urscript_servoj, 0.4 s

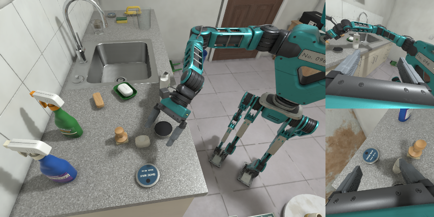R joints 92 53 -93 81 -121 52 47, 668 -353 114, 73 -9 -68, -12 -99 0, 94. L joints 46 29 -16 110 -56 79 -30, 372 61 286, -24 -97 -7, -97 23 12, 94. Torso joints 197. Camera 911 -161 587, -54 -39 -75, -60 80 1
servoj([1.6082, 0.9260, -1.6285, 1.4215, -2.1122, 0.9058, 0.8242]) # right
rq_move(1) # right
servoj([0.7999, 0.5082, -0.2765, 1.9152, -0.9811, 1.3708, -0.5265]) # left
rq_move(0) # left
set_torso([0.197])

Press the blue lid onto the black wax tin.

servoj([1.5614, 0.6364, -1.6678, 1.0886, -2.1763, 0.8818, 0.9423]) # right
